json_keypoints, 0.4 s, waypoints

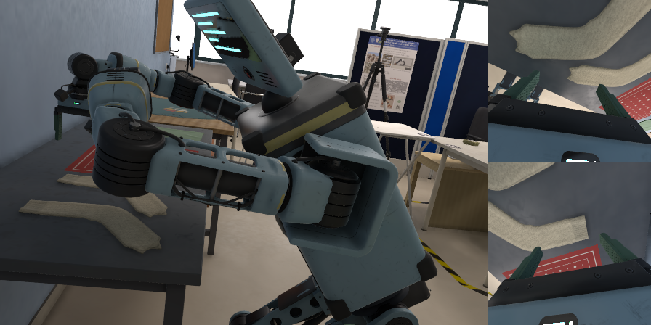R 662 -268 306, 2 1 -100, 100 -9 2, 110. L 456 -30 309, -13 -19 -97, 46 -88 11, 110. Base. Camera 298 889 618, -10 -96 -27, -99 7 13
{"right": {"points": [659.4, -269.2, 425.8, 597.5, -262.0, 304.4, 726.9, -273.8, 307.3]}, "left": {"points": [471.7, -7.9, 426.2, 485.3, -87.8, 316.3, 426.1, 27.1, 302.4]}, "base": [0.0, 0.0, 0.000]}

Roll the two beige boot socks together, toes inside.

{"right": {"points": [659.3, -269.3, 425.7, 597.3, -262.1, 304.3, 726.7, -274.0, 307.1]}, "left": {"points": [433.0, -77.7, 415.7, 464.6, -134.4, 295.6, 400.5, -21.3, 295.8]}, "base": [0.0, 0.1, 0.000]}
